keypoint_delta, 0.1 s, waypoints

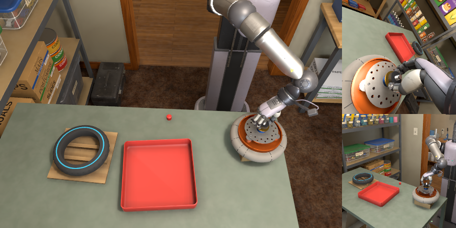R 325 822 544, 0 100 0, -96 0 -28, 27, tips 13 19 104, 20 59 105, 5 58 105, -9 36 47. Base. Camera 984, 0 81 58, 100 0 0

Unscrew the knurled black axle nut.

R500500500469499515529499487t501526492i499486496m500487495r500500501 B500501500
